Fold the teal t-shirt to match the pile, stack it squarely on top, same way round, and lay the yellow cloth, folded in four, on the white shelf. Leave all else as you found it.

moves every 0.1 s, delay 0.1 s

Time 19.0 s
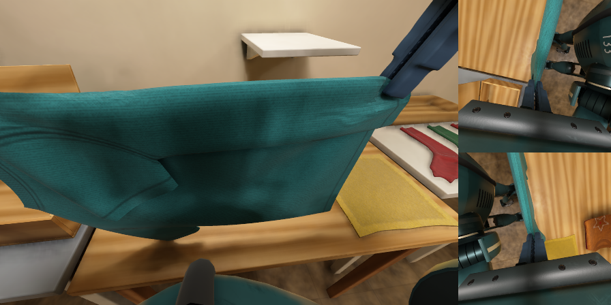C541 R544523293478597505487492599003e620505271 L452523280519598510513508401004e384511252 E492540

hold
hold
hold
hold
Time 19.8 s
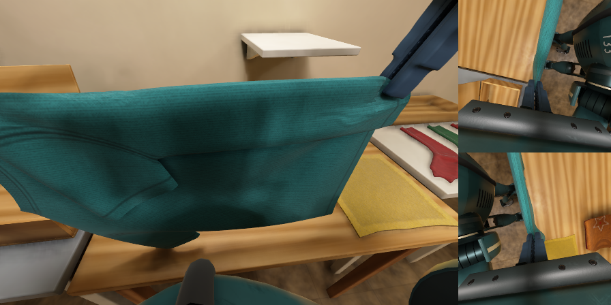C541 R544523293478597505487492599003e620505271 L452523280519598510513508401004e384511252 E492540

hold
hold
hold
hold
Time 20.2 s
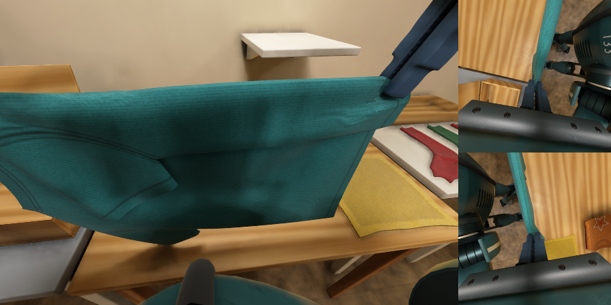C541 R544523293478597505487492599003e620505271 L452523280519598510513508401004e384511252 E492540

hold
hold
hold
hold
R502493495501500501500 L500493495501500499500
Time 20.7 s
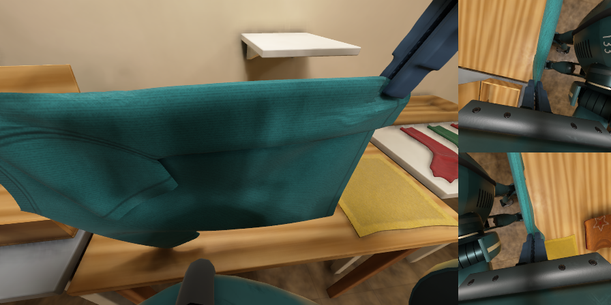C541 R544522292478597505487492599003e620505271 L452522280519598510513508401004e384511252 E492540

R502487491 L501487491502500498500
R502487491502499502500 L501487490502500498500
R501491494501499502500 L501491494501501498500
R501496497500501501500
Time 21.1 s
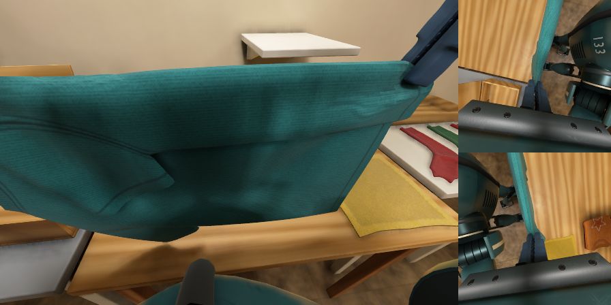C540 R545518289476597507486490598003e620504269 L453518277522597513513510401004e384510250 E492540

R501500499 L500500500500501500500
R500504500499502499500 L499504503500502501500
R500507500498502499500 L500507505499502501500
R500510501498502499500 L500510507499502501500
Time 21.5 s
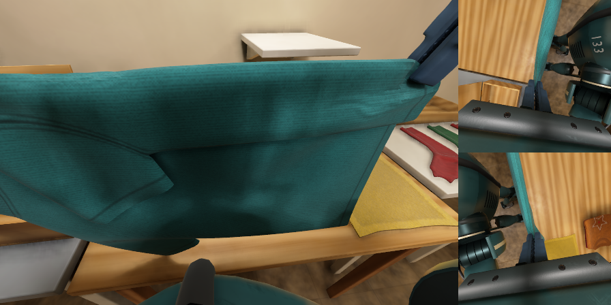C541 R545519289477597506489492599003e620505269 L453519278522597512511509401004e384511251 E492540

R501513501499502499500 L500513510499501502500
R500517501499502499500 L499517513499501502500
R500519502499502499500 L499519514499502501500
R500515502499502499500 L499515513500502501500
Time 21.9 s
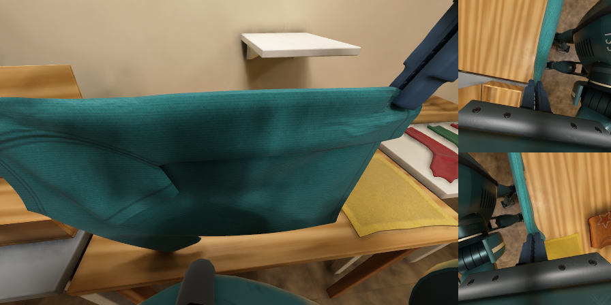C541 R545526290478598504491494599003e622507270 L452526283520598509509508401004e384514254 E492540

R499510501 L499510511500502501500
R499510502499502500500 L499510513499503501500
R499513504498503500500e502502499 L499514517499503502500e502503507
R498515505498504500500 L499515519499503502500e502503507
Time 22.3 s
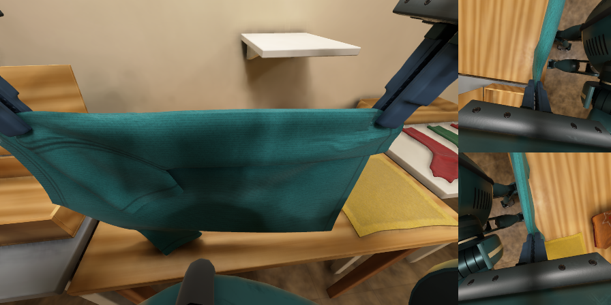C541 R544531291479598503494496600003e623509270 L452531289518598508505507400004e384516257 E492540

R498515505499504500500 L499515518499503502500
R498515506499504500500 L499515518499504502500
R499515507498503500500 L499515518499504502500
R499514507498503500500 L499515518498503502500
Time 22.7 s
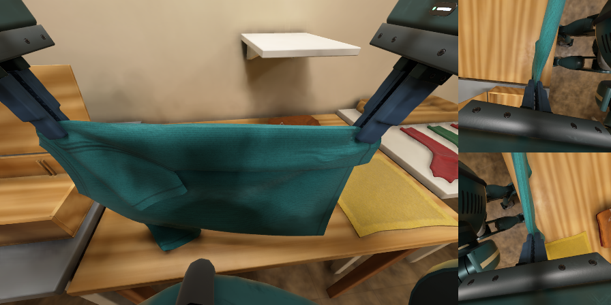C541 R544538293479598502500498600003e623510271 L451538297515599505499505400004e385518261 E492540

R498515508499504500500 L498515518498503502500
R499515508499504500500 L498515518499503502500
R499515509499503500500 L498515517499503502500
R499515510 L499515517499502502500
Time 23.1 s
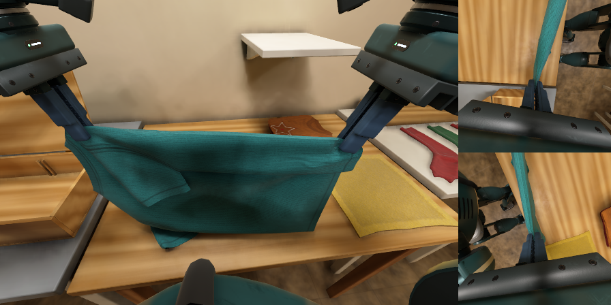C540 R543545297479598501505500600003e623512273 L450545306512599501495502400004e387521265 E492540

R499516511499501501500 L498515517499501502500
R499516513 L498515518499501501500
R499516515 L499516518499501501500
R498516516e498501505 L498516517499501501500
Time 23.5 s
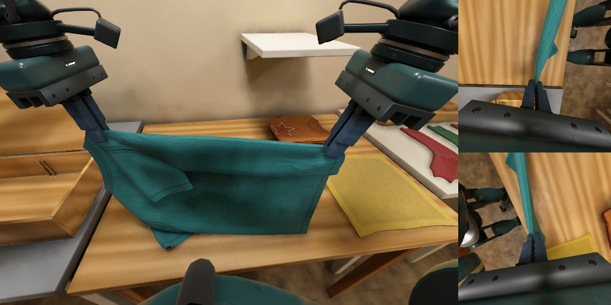C541 R542551302478598500505501600003e623515276 L450551312511599500494500400004e389524269 E492540

R498516517 L498515517498500501500e505502507
R499516518500501501500 L498515517498500501500
R499516519 L499515517499501502500
R499516519 L499516517499501502500
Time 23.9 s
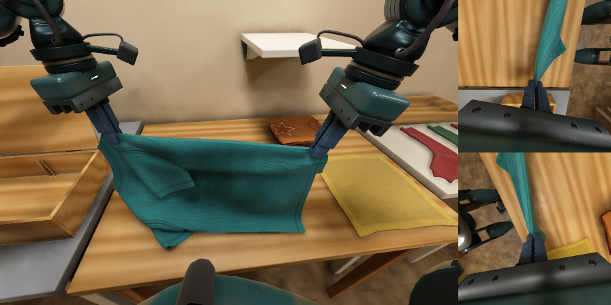C541 R542559310477597500506501600003e622516279 L449558320509600497493497400004e391525273 E492540

R498515518 L498515516
R499510511 L499509510
R500504504 L499503503
hold
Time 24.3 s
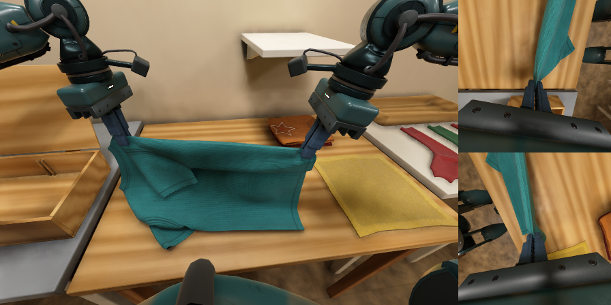C540 R541563315477597500506501600003e621517282 L448562324508600496493497400004e393527276 E492540

hold
L500499500499500500500
hold
R500499499
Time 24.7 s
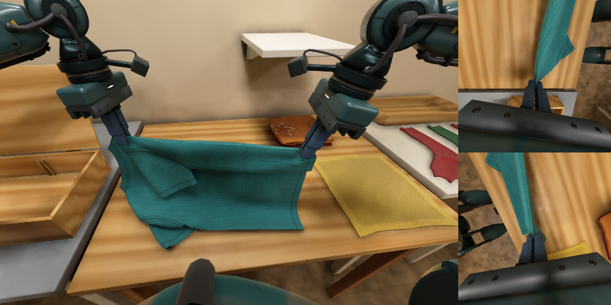C541 R541563315477597500506501600003e621517281 L448562324508600496493496400004e393527276 E492540

hold
hold
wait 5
R499503504 L500503504
R499506508500501500500 L499507508500501501500
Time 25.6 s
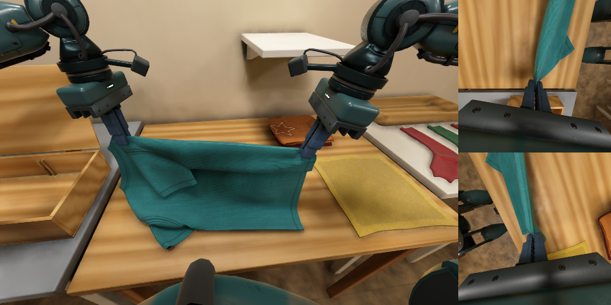C540 R541563315477597500506501600003e621517282 L448562325508600496493496400004e393527276 E492540

R499511513500501501500 L498511513499501501500
R498514516500501501500 L498514517499501501500
R498515517 L499515519
R498515518500501500500e494500508 L498515518500501501500
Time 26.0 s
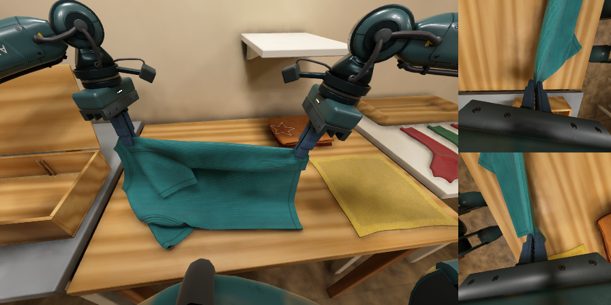C541 R540568322477597500507502600003e619518285 L447568331506600494492495400004e396529279 E492540

R498516517e494500508 L498515517500502501500
R498515517500501501500e495502508 L498516517
R498516517 L498516518499501501500
R498516517500501501500 L499516517
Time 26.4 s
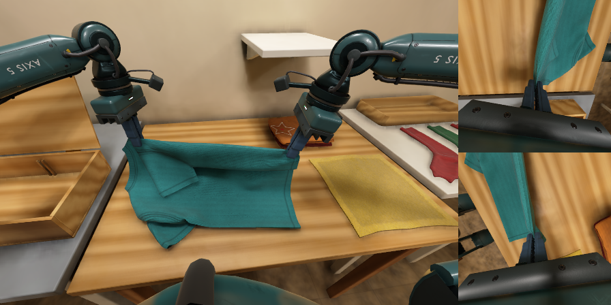C540 R539575329476597500508502600003e616519289 L446575339505600493491494401004e400532283 E492540

R498516516 L499516516500501501500
R499516515500501500500 L498517516500501501500
R499517515 L498517516499500501500
R498517516 L499517516499500501500
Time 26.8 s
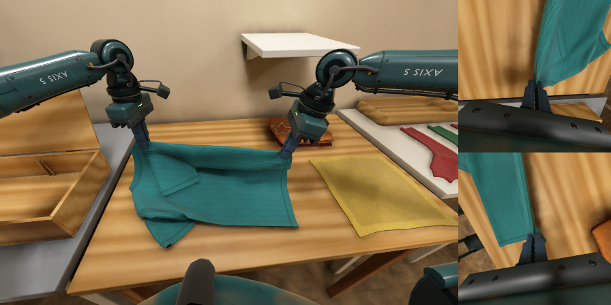C541 R538583336475597500509502600003e613522293 L446582346504600492490493401004e404535287 E492540

R498517516500501501500 L499518515499501501500
R499517515 L498518515499501501500
R499517515 L498518515
R498517515 L498517515499500501500
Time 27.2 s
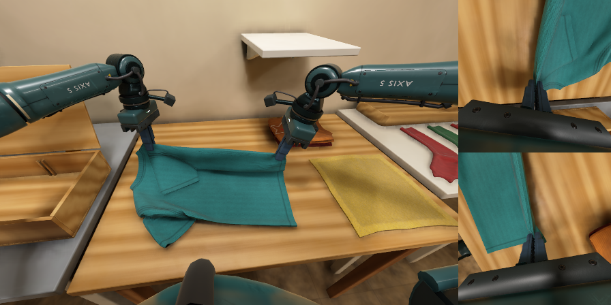C541 R537590343474597500509502600003e610525297 L445589353502600491490491401004e410539291 E492540

R498517515 L499517515
R498516516500500501500e490505510 L499517516499501501500
R498515517499501501500e489504510 L498516516
R498515517498501500500 L497516516
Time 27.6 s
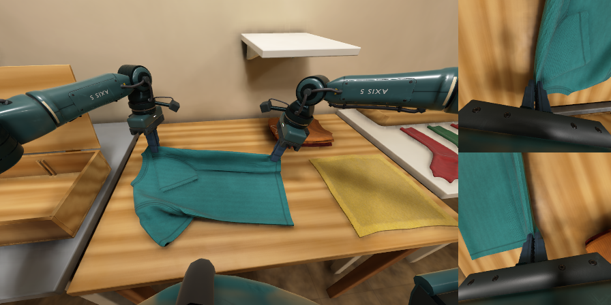C541 R536597350474596499510503599003e606527302 L444597360501599489489489401004e417543295 E492540

R499514515 L498514515499500500500
R499511513498501500500 L499512513499501500500
R499508510 L499508510
R499505507 L499506507
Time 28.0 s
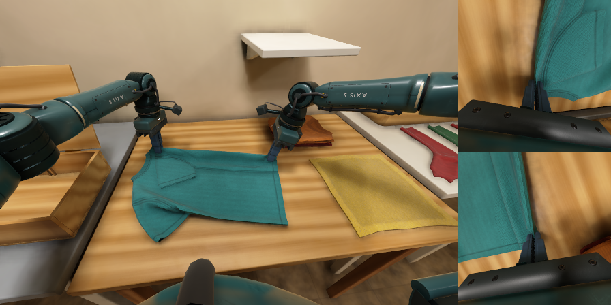C541 R535602356474596497510506599003e602530305 L443602366501599488489488401004e426546299 E492540

R499503504 L499503504500500500500
L500501501
hold
hold
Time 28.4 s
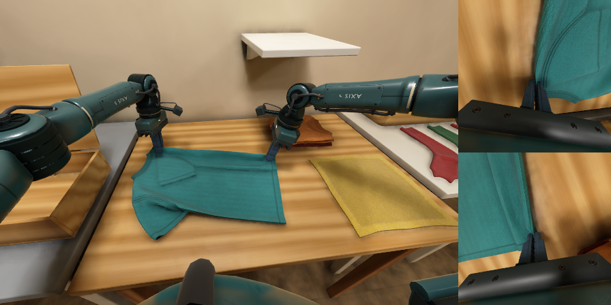C541 R535603356474596497510506599003e601531306 L443603366501599488489488401004e428546299 E492540

hold
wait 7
R501500502501500500510 L500500502501500500510
R501500504502500500511 L500500504502500500500
R501500505503500500500 L500500505502500500500
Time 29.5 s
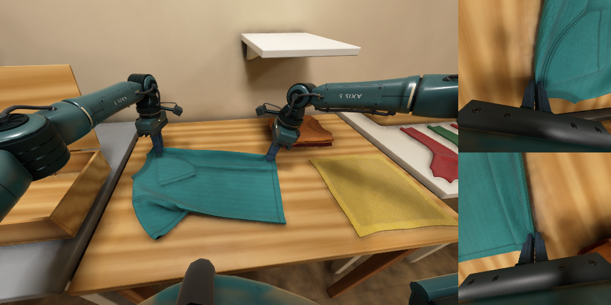C541 R535603357474596498510504599014e601530306 L443603367501599490489490401014e428546299 E492540

R500500505503500500507 L500500504502500500507
R500499504503500500500 L500500504503500500500
R500499504503499500507 L500500504503500500508
R501499504503499500500 L500499504503500501500
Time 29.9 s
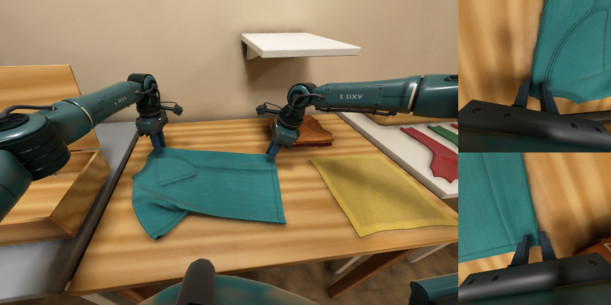C541 R536603359474596502510501599025e601530306 L443603369501600493489493401025e428546299 E492540

R501499504504500500503 L501499504503500501500
R501498504505500501500 L501498504503500500500
R500497503506500501500 L500497504504499500503
R500495503507500501500 L500495504505499500500
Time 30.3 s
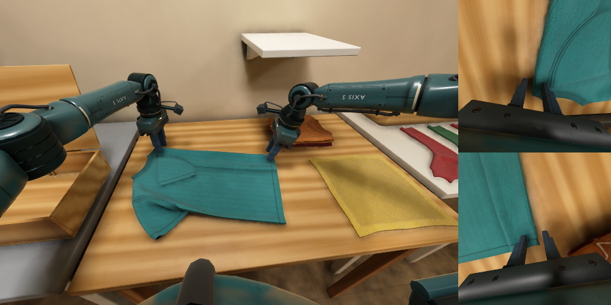C541 R536602361473596508510494599031e603530304 L443602371501600498489498401032e426545299 E492540

R501492504507500501500 L500492504505500501500
R500489504507500501500 L500489504505500501500
R499488503507500501504 L501488504505499500503
R500487503507500501500 L501487503505499500500
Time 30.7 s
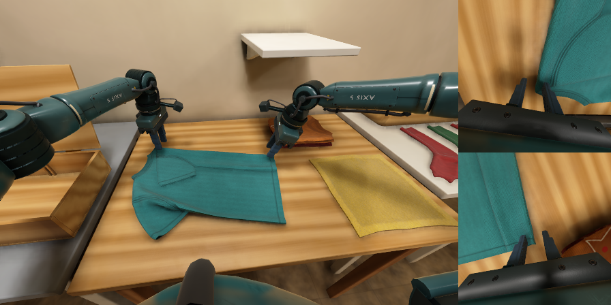C541 R536598362471594518510484598031e606528302 L443598372499600505490505401035e422543297 E492540

R500487503507500501500 L501488503504499501500
R500491502 L500492502
L499497501501500500500
hold
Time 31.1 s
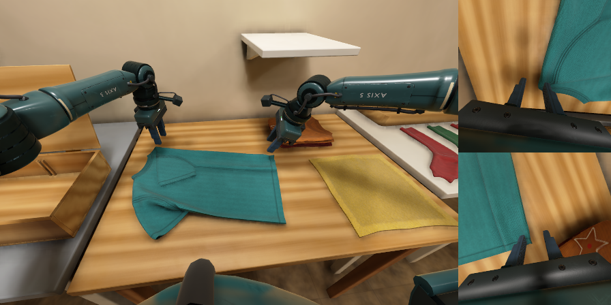C540 R536594363470592525510477597035e608527300 L444594373498600510491510401035e420541297 E492540

hold
hold
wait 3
R500501500
hold
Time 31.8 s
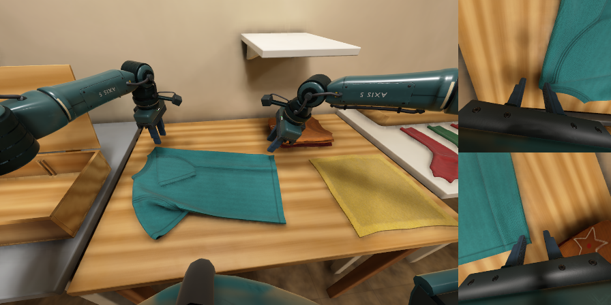C541 R536594363470592525510477597035e608527300 L443594373499599510491510401035e420541297 E492540

hold
hold
R500496496501500499500 L502496494500498500500
R500492490501501498500e502490495 L503491486500495500500
R499488483500501498500 L504485478500493500500
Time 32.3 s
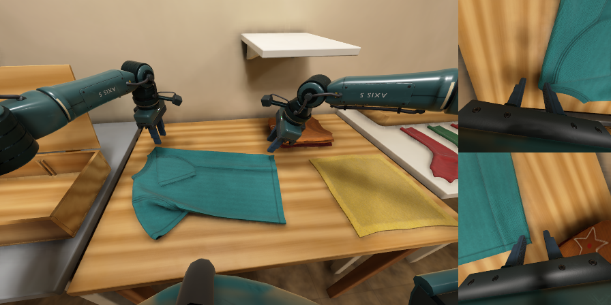C541 R536593362471592526510476597035e608525299 L444593371499599510493510401035e417540295 E492540

R499487478498501497500 L505482472500491499500
R499488476497501497500 L506483469500490499500
R499491475498501497500 L506486468500489499500
R499495475497501496500 L507492468499488499500e481490486
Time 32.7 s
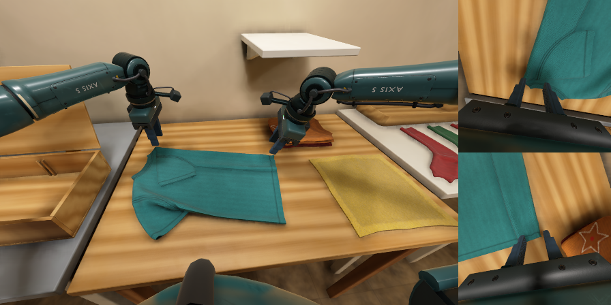C540 R536588352475594524511478597035e610521296 L447586359498599511507511401035e407536289 E492540

R499498475496501496500 L508497467499488499500
R498500474496500496500e499492497 L509500466498487499500
R498501472496500496500e499491497 L509500465497486499500
R497502471496500496500 L510501464497486499500
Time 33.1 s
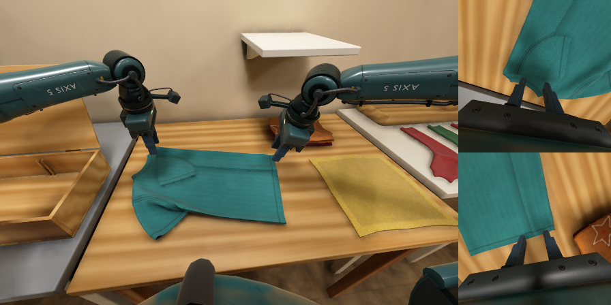C541 R535587341481596520510482598035e610518294 L450585345498600509525509404035e401533284 E492540

R497503471495500496500 L511502464498487499500
R497502471495500496500 L511502464498486499500
R497502472495501496500 L511502465498486499500
R497503474496501496500 L511502466497486499500
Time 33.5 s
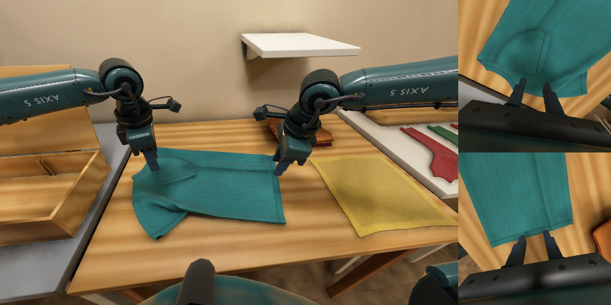C540 R534588327488599513510489599035e609516294 L456586327498600505547505412035e396532281 E492540

R497504475496500496500 L511503467497486498500
R497504476495500496500e491493503 L509504469498487499500
R497506478495500496500e492492503 L508507470498488499500
R498511480496500496500 L508513473498490499500
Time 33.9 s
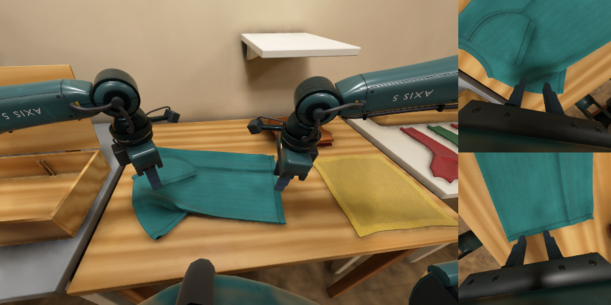C540 R533590317495600506510494599035e606514295 L460588314499600502563502423035e394533279 E492540

R497517482497500497500 L507520475499491500500
R497520485497500497500 L506523478499493500500
R498520488497500498500 L505523482499494500500
R499516491498500499500 L503518487499495500500
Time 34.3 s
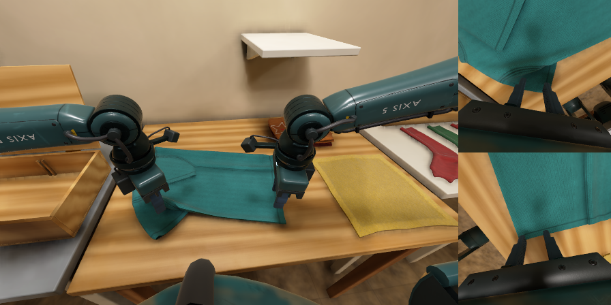C540 R533597310499600502510498600035e602515299 L463596305500600500571501429035e393536279 E492540

R499511494499500499500 L502513490499497499500
R499506497499500499500 L501507495500498499500
hold
hold
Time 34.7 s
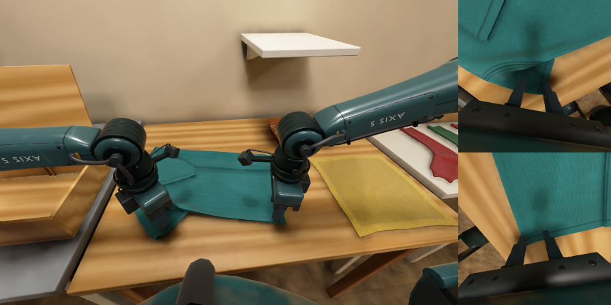C541 R532601308500600500510499600035e601516301 L464601302500600500574500433035e393538278 E492540

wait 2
R500501500 L500501500
R500502499 L499502501
R500503498 L499503501
L499503501
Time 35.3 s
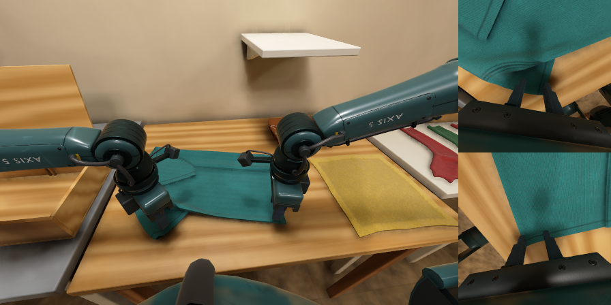C541 R532602308500600500510500600035e601516301 L463601302500600500574500433035e393539278 E492540

R500502500 L500503500
R500503500 L500503500
R500503500 L500503500
R500503500 L500503500
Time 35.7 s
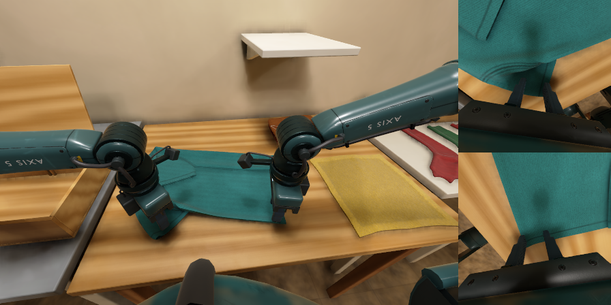C541 R532603308500600500510499600035e600517301 L463602302500600500574500433035e393539278 E492540

R500503500 L500503500
R500503500 L500503500
R500503500 L500503500
R500502500 L500503500
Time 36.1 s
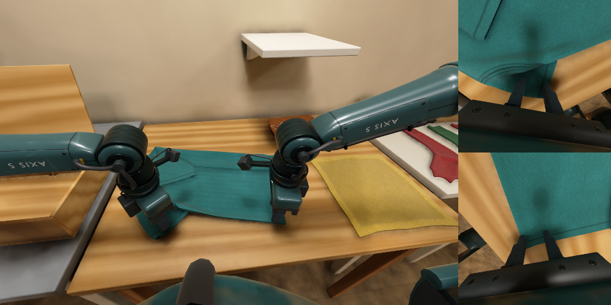C541 R532604308500600500510500600035e600517302 L463604302500600500574500433035e393540278 E492540

R500502500 L500503500
R500503500 L500503500
R500503500 L500503499
R500502500 L500503499
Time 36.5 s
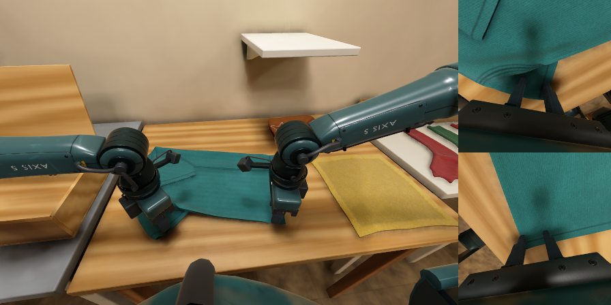C541 R532605308500600500510500600035e600518302 L463605302500600500574500433035e393541279 E492540

R500502500 L500503500
R500503500 L500503500
R500503500 L500503500
R500503500500500500494 L500503500500500500495
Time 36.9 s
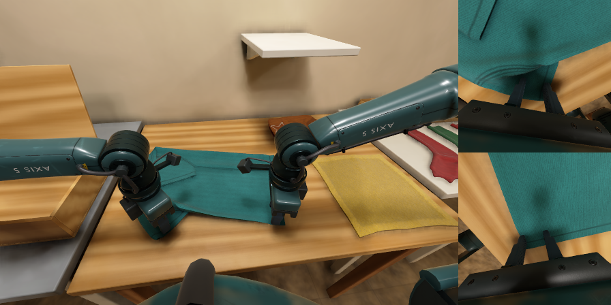C540 R532607308500600500510500600035e600518303 L463606302500600500574500433035e393541279 E492540

hold
R500503501
hold
R500503500500500500496 L500503500500500500495
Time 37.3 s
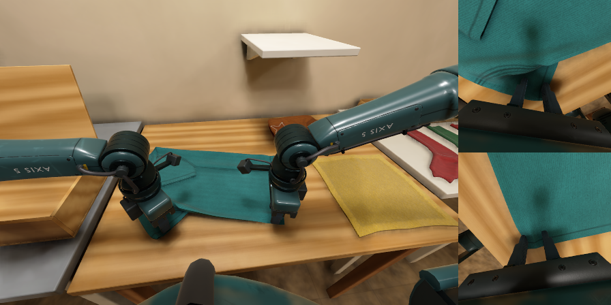C540 R532607308500600500510500600029e599518303 L463606302500600500574500433030e393541279 E492540

R500502500
R500502500500500500495 L499503500499500501496
hold
R500503500500500500495 L500502500500500500495
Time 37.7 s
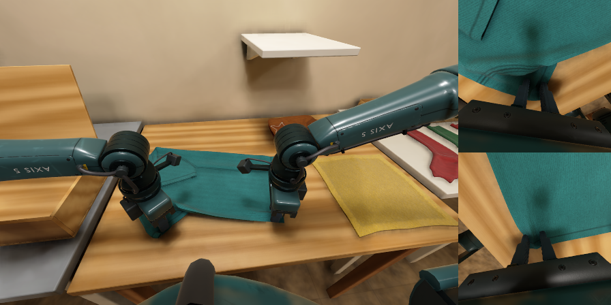C540 R532607308500600501510499600021e599518303 L463606302500600500574500433022e393541279 E492540

hold
R501502500
L499503500
R500503500500500500496 L499503500500500500495
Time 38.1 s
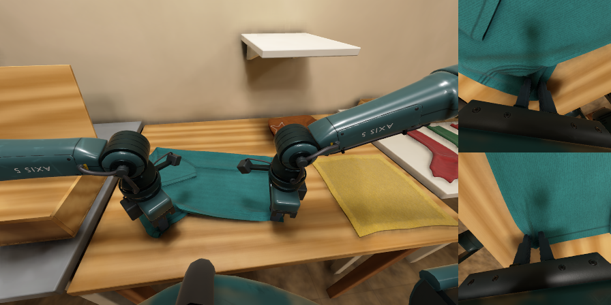C540 R532607308500600501510499600016e600518303 L463606302500600500574500433017e393541279 E492540

hold
R500502500499500500496 L500503500499500500496
hold
R500503500500500500497 L500503500500500500497
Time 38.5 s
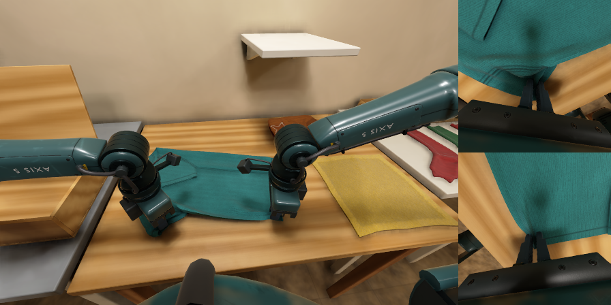C540 R532607308500600501510499600008e600518303 L463606302500600500574500433008e393541279 E492540

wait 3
L500502500
hold
R501502500 L500503500
hold
R500503500
hold
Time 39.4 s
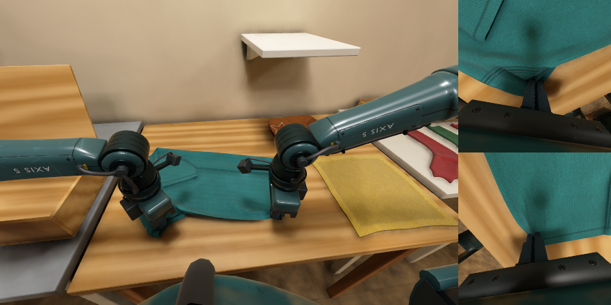C540 R532607308500600501510499600003e600518303 L463606302500600500574500433003e393541279 E492540

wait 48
R500500500499500500500 L498499500500503501500
R500497500498500500500 L496494499499506501500
R501493501498500500500 L494487499499509500500
R501491501497501500500 L492482499500511500500
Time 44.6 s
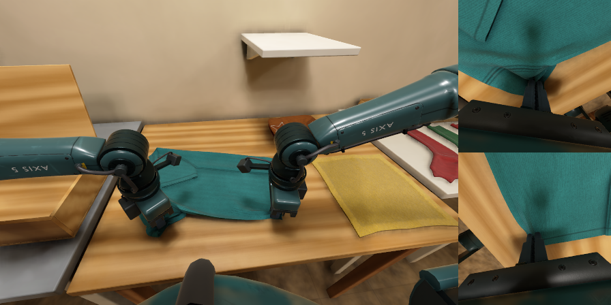C541 R532605308500600499509501600003e600518302 L462604302499600499570500429003e392540277 E492540

R500491502497501500500 L492482499499512499500
R500493502497500501500 L492484501498512499500
R500494502497500501500 L491485502498513499500
R501495502497501500500 L491486503499513499500
